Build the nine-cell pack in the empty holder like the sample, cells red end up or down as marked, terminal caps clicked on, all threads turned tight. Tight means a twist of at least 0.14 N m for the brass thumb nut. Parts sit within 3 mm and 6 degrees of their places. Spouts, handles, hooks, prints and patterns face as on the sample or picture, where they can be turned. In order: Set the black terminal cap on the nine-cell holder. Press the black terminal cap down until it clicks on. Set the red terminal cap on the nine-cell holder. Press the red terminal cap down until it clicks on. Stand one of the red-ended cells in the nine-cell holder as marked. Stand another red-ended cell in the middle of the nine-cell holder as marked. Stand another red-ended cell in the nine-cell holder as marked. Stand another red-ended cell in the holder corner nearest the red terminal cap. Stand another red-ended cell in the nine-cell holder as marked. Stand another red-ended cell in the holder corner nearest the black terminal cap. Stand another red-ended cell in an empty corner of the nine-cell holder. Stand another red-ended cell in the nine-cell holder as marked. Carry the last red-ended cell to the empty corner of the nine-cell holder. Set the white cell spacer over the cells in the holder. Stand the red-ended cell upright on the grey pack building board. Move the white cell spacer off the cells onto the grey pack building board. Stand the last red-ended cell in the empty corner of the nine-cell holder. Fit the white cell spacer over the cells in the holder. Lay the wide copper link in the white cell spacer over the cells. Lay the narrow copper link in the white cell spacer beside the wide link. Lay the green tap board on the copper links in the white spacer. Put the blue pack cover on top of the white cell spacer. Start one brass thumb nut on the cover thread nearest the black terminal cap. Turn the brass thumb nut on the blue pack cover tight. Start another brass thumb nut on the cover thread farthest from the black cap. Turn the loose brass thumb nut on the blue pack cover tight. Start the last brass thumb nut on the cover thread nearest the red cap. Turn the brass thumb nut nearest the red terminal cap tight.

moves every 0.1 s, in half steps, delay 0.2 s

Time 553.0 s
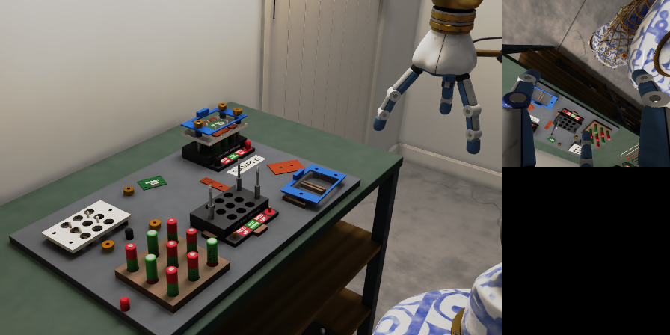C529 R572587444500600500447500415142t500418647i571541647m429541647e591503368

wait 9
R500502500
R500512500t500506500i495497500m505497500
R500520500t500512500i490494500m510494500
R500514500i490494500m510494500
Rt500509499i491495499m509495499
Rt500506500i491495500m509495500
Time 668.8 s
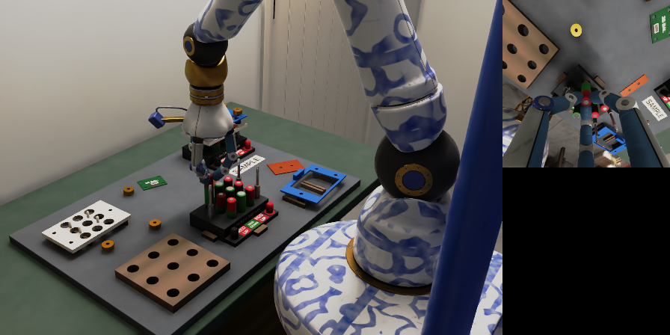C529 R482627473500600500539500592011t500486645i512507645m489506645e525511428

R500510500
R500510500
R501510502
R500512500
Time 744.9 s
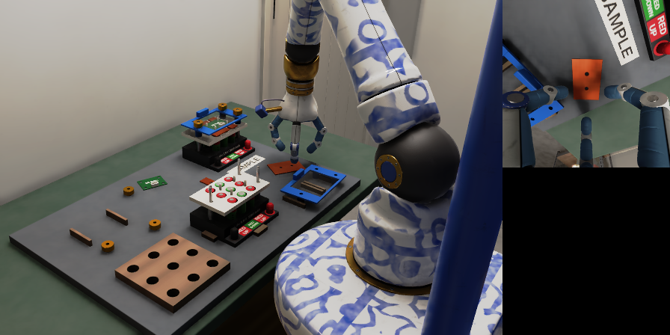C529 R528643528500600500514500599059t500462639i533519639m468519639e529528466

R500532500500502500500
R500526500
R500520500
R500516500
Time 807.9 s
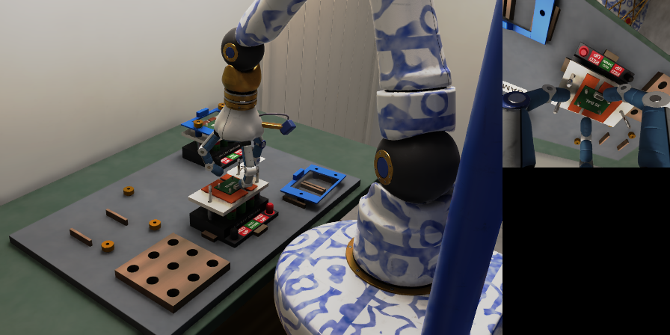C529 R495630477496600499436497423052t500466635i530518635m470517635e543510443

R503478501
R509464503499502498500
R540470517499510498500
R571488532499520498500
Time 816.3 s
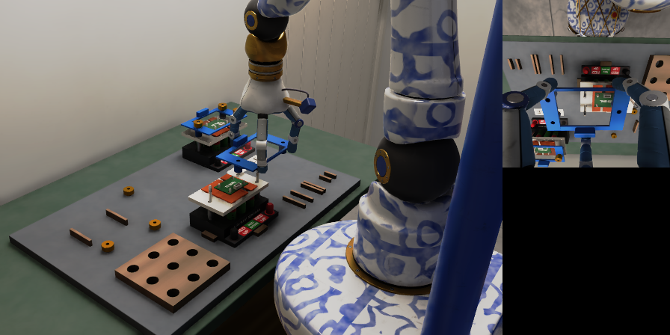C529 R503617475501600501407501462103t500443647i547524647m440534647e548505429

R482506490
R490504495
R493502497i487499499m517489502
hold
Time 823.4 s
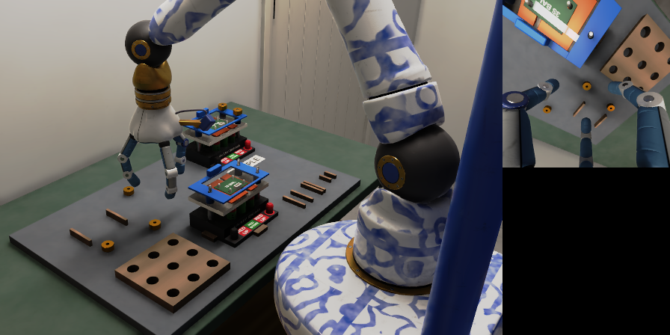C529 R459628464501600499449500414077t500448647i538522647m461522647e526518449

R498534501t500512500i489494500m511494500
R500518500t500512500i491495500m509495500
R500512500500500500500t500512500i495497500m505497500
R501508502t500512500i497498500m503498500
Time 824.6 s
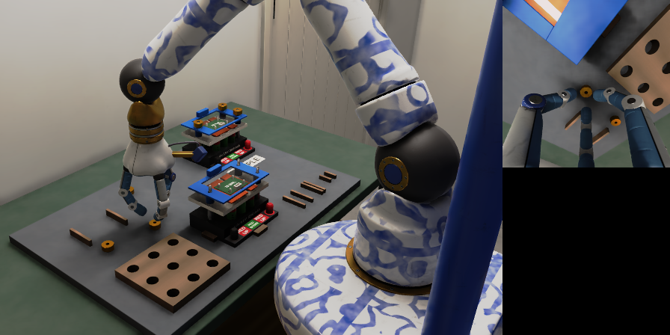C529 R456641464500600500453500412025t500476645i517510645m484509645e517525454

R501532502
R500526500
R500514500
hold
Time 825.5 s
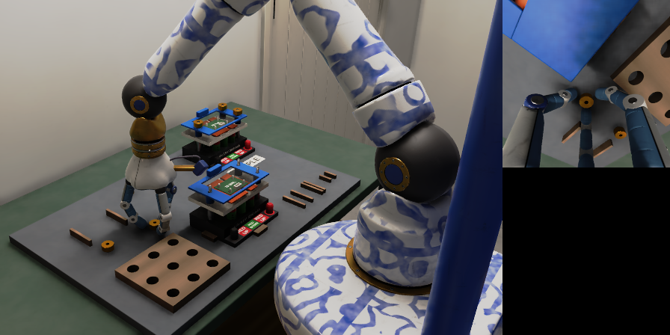C529 R456648464500600500453500412029t500478647i520511647m480511647e514529456

Rt500505500i496498500m504498500
Ri496498500m504498500
Rt500502499i496498499m504498499
Rt500505497i493496496m507495496
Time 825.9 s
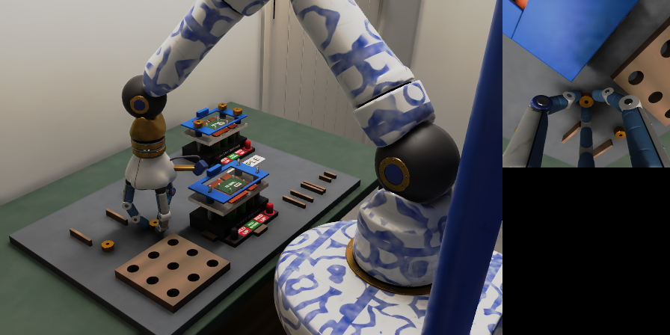C529 R456648464500600500453500412020t500483647i516509647m484510647e514529455

Ri493496496m508495496
Rt500507498i492496496m508495496
hold
R500494500t500507498i492496497m508495496
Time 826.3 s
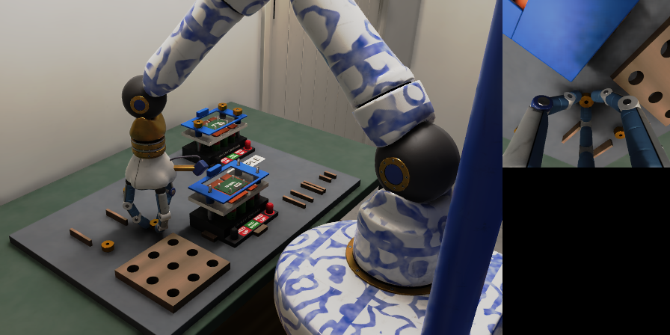C529 R456648464500600500453500412018t500483646i515508646m485508646e514529456

R500486500m509495496
R503470501500498500500
R509450499500492500500t500507497i492495496
R524426496500470500500i491494495
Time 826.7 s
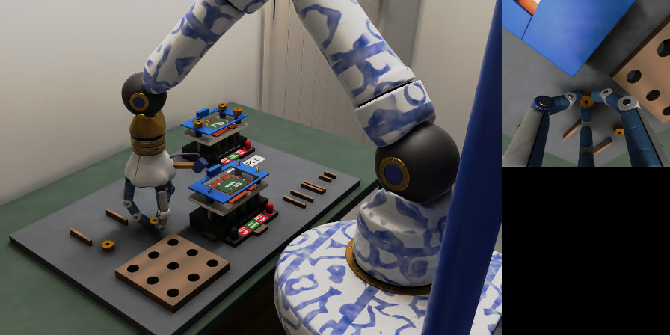C529 R456646464500600500453500412017t500484647i515509646m485509646e515528455

R544408498500448500500m509494495
R564414496500424500500t500508496i490494495m510493495
R578430495499406498500m511493494
R580446495499400498500
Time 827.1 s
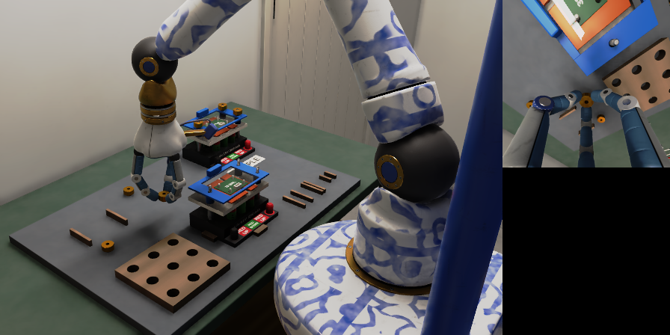C529 R463629464499600501480500402017t500484647i515508646m485509646e525519452

R573458495499408498500
R554476496499434498500
R532492498499460498500
R516498499499478498500
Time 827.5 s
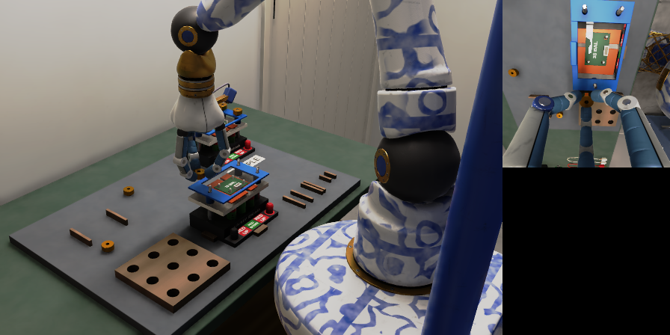C529 R479618463499600501546501411017t500484646i515508646m485508646e543510444

R509500499499488498500
R504500499
hold
hold
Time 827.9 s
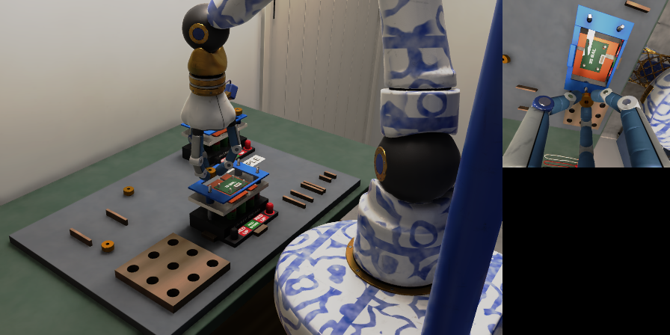C529 R483618462500600500560500420017t500484646i515508646m485508646e547509442

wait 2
R500502500
R500506500
R500510500e502506513
R500510500e500506514
R501510502
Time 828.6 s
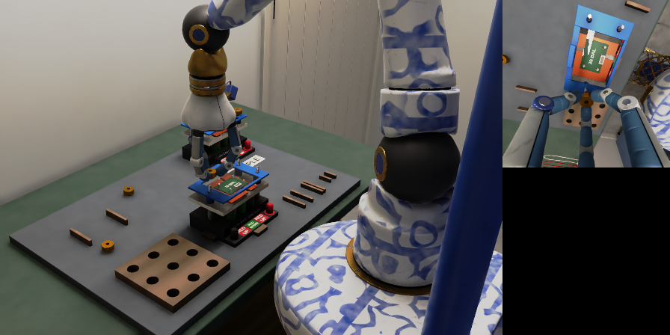C529 R483619462500600500559500420017t500484646i515508646m485508646e546509442

R500510500
R498510501
R498508501
R500506500
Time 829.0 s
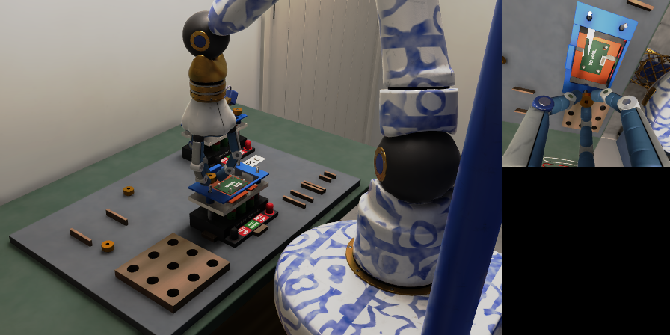C529 R483621462500600500559500420017t500484646i515508646m485508646e546510445

R502508499
R500510500
R500510500
R500510500
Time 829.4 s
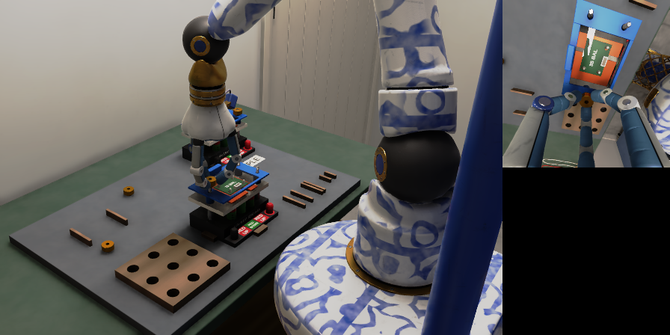C529 R483623462500600500559500420017t500484646i515508646m485508646e545511446

R502508499
hold
R500500500
hold
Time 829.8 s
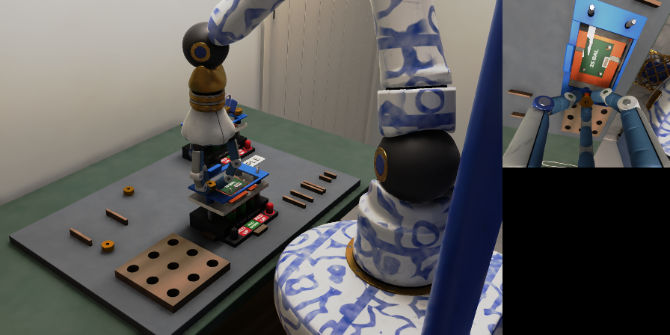C529 R483625462500600500560500420017t500484646i515508646m485508646e544511448

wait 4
R501500502500502500500
R501500502500514500500
R502500499500534500500
R502500499500564500500
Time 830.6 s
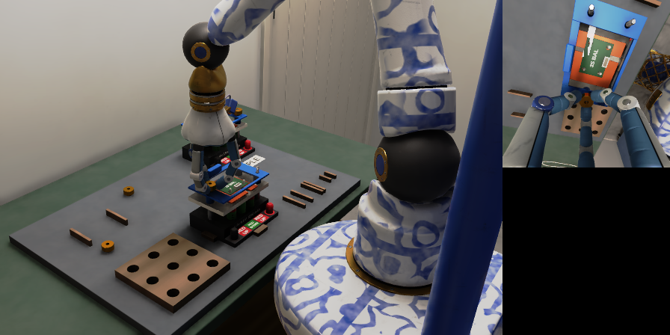C529 R483625462500600500559500419017t500484646i514508646m485508646e544511448

R502502499500590500500
R502500499500600500500m510493495
R500500500500602500500
R500502500500602500500
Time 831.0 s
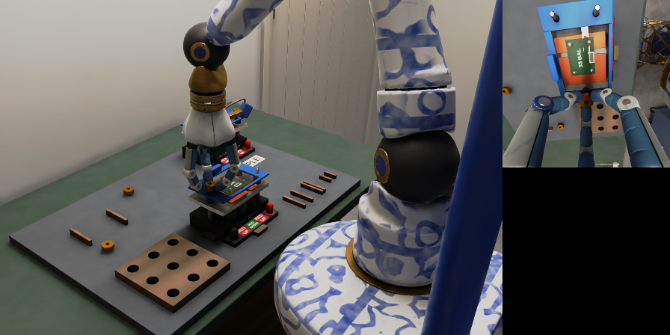C529 R483625462500600500518500402017t500484646i515508646m485508646e543510444

R500500500500602500500
R500500500500602500500
R500500500500602500500
R500500500500602500500
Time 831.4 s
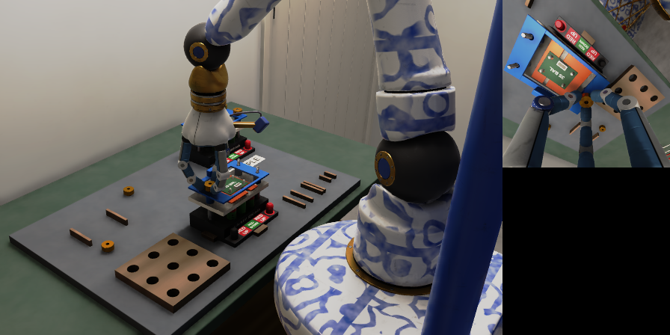C529 R483625462499600500436500423017t500484646i515508646m485508646e540509439

R500502500499602498500
R500502500499602498500
R500500500500602500500
R500500500500602500500
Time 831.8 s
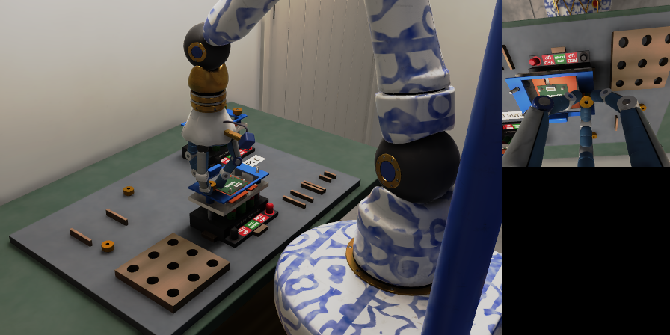C529 R483625462500600500401500490017t500484646i515508646m485508646e538509436

R500500500500604500500
R501500502500602500500
R500502500500602500500
R500502500502602499500
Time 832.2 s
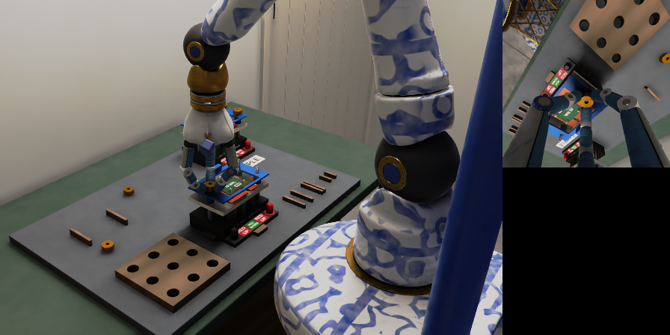C529 R483625462500600500416500555017t500484646i515508646m485508646e537508434

R500500500502602499500
R500500500500602500500
R501500502500602500500
R501502502500602500500
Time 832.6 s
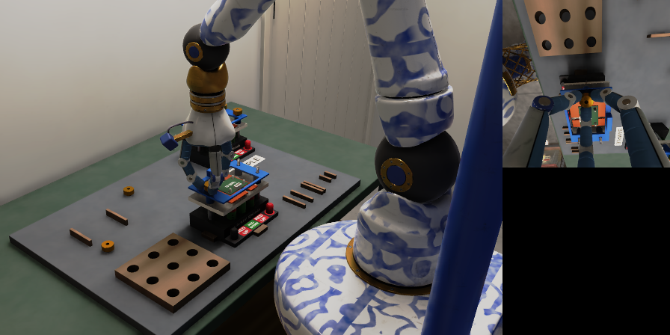C529 R483625462500600500488500599017t500484646i515508646m486508646e535508431

R500502500500604500500
R502500499500604500500
R502500499500602500500
R500502500500602500500
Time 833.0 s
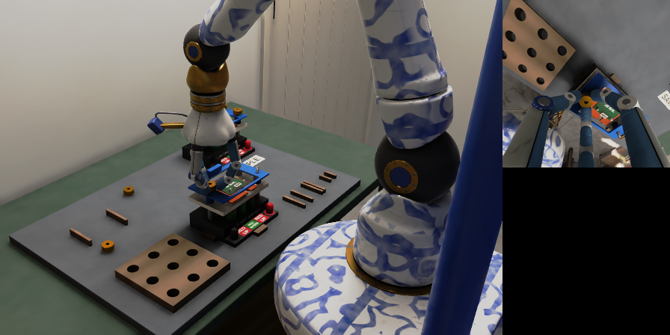C529 R483625462500600500553500585017t500484646i515507646m486508646e534508430

R500502500502602499500
R500500500501602497500
R500500500499596498500e497500499
R500502500500560500500
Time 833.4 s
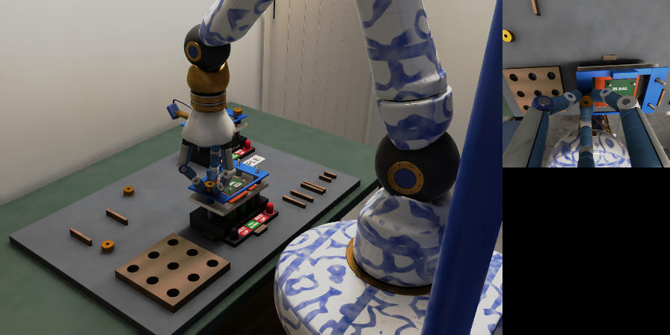C529 R483625462500600500597500523017t500484646i515507646m486508646e533508428

hold
R502500499
R502500499500500500500
hold
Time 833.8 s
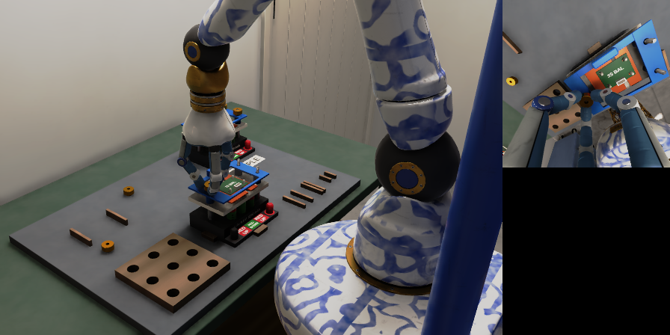C529 R483625462500600500597500477017t500484646i515507646m486508646e533508428

Rt500509496i490496495m509493495
Rt500507497i492497497m506495497
R500500500500496500500t500502499i497499499m502498499
R500500500500490500500t500499500i501500500m500501500
R500502500500476500500t500499500i501500500m499501500
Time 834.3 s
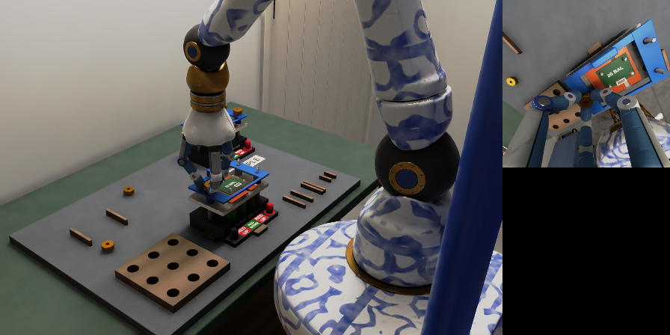C529 R483625462500600500597500477017t500483646i515508646m485508646e533508428

R500502500500456500500t500498500i502501500m499501500
R500500500500428500500t500498500i502501500m498501500
R500500500500404500500t500495500i504502500m496503500
R500500500500392500500i504502500
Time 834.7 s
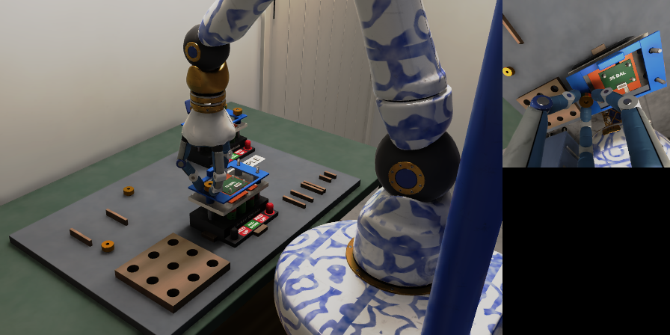C529 R483625462500600500600500496020t500482647i516508647m484509647e533508428

R501500502498392501500i503502500
R501500502498392501500
R500498500500390500500i500501500
R500498500500390500500
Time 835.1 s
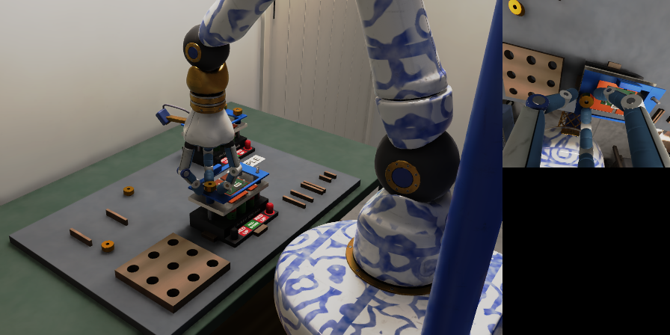C529 R483626462500600500575500567029t500477647i520511647m481511647e534508430

R500500500500392500500
R500500500500392500500
R500500500498390501500
R500500500498390501500
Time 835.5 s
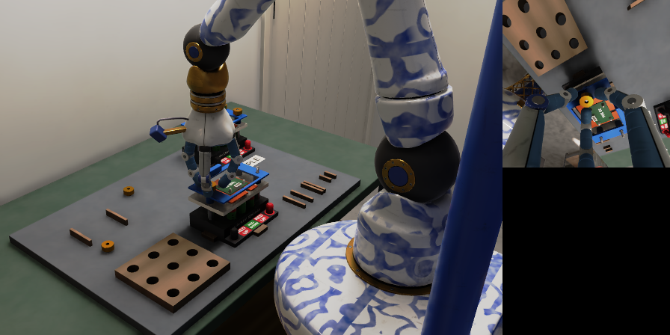C529 R483626462500600500501500600030t500477647i520511647m480511647e535508432

R500500500500392500500
R500500500500392500500
R500500500500390500500e511502517
R500498500500390500500
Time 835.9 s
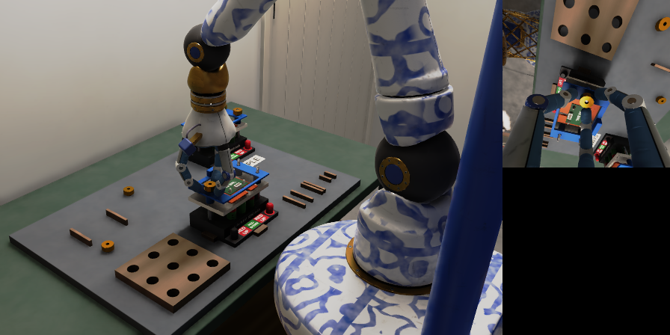C529 R483626462500600500427500569030t500477647i520511647m480511647e536508434

R500498500500392500500
R500500500500392500500
R500500500500392500500
R500500500500390500500
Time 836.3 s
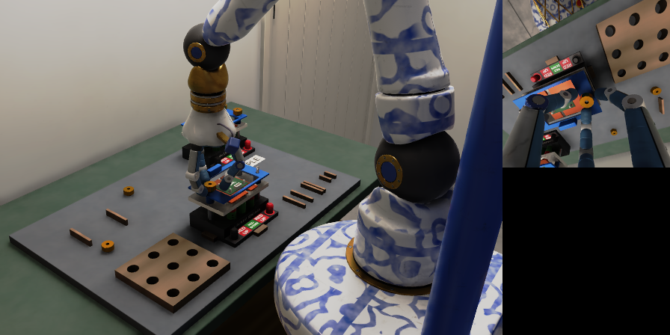C529 R483625462500600500401500483030t500477647i520511647m480511647e539509437

R500500500500390500500
R500500500500392500500
R500500500500392500500
R500500500499392498500
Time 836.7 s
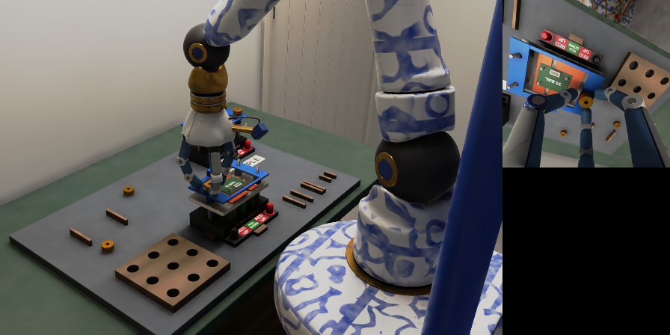C529 R483626462500600500438500422030t500477647i520511647m480511647e540509439

R501500502499392498500e514508529
R501500502498392501500
R500500500498398501500
R500500500500436500500
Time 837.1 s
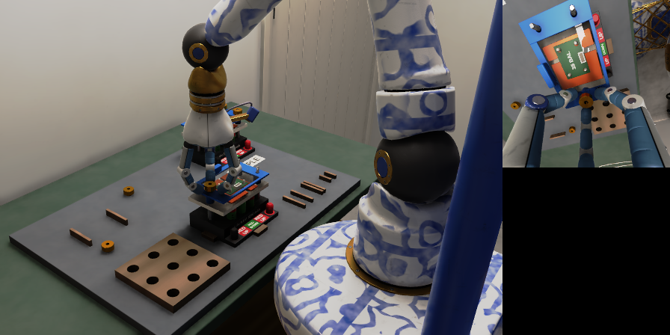C529 R483626462500600500515500401030t500477647i520512647m480511647e542510444

R500500500
hold
hold
R500496500t500503500i497499500m502499500
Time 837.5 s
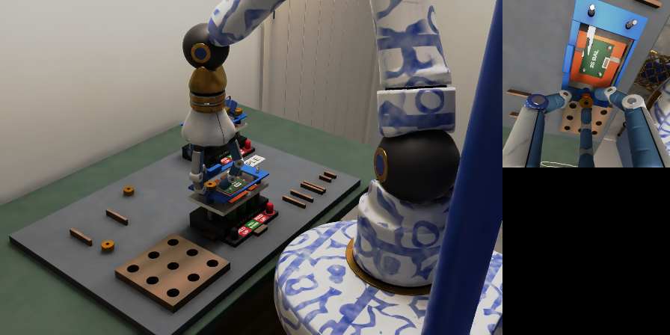C529 R483626462500600500560500420030t500477647i520512647m480511647e544512448

R500494500t500505500i496498500m504498500
Rt500505500i496498500
R501500502501506502500t500505500i496497500m504497500
R501500502500518500500t500501499i499499499m501499499
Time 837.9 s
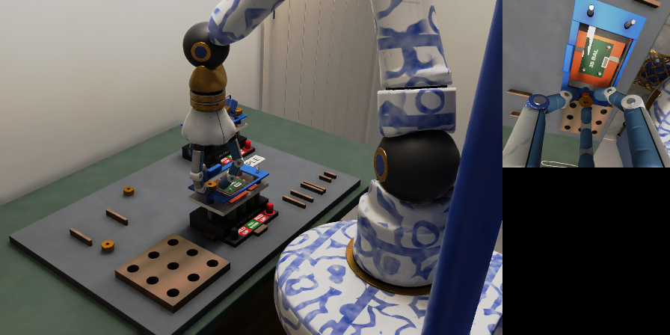C529 R483625462500600500560500420025t500480647i518510647m482510647e545511447

R500500500500534500500t500504498i495497497m505497497
R500500500500564500500t500504498i495497497m506496497
R500500500500590500500t500503499i496498498m505497498
R500498500500600500500t500503499i495498499m505496498
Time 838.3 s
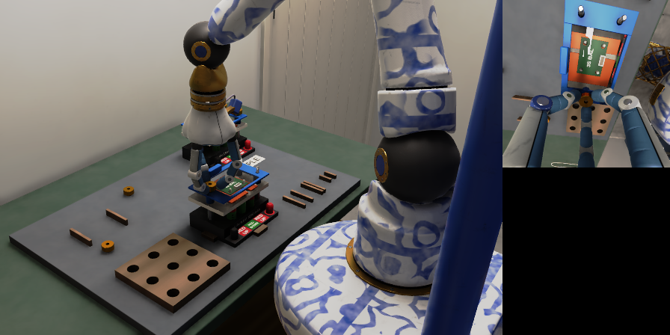C529 R483625462500600500542500409019t500483646i515508646m484510646e544511445

R500498500500602500500t500504498i494498498m506495497
R500500500500602500500t500505498i493497497m507494497
R498500501500602500500t500506498i492496496m508494496
R498498501500602500500t500506497i491496495m509493495
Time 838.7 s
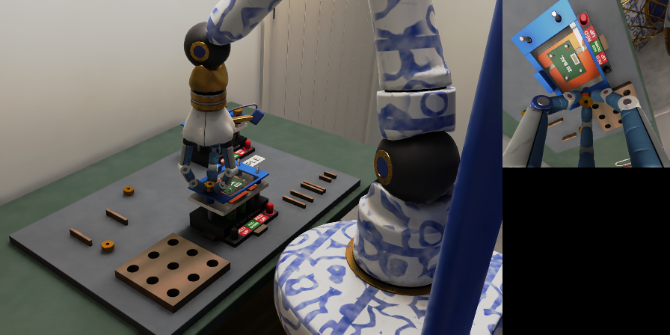C529 R483625462500600500478500402018t500483646i515508646m485510646e542509441

R501498502500602500500t500507497i490495495
R501500502500602500500i490496495
R500500500499602498500
R500498500499602498500
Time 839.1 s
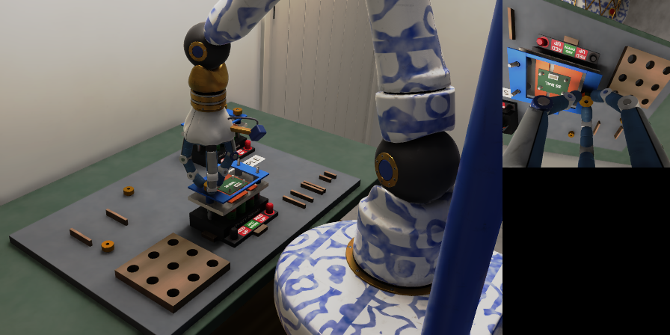C529 R483625462499600500411499454017t500484646i515508646m485509646e539509437

R500498500500602500500
R501500502500602500500
R501500502500602500500
R500498500502602499500
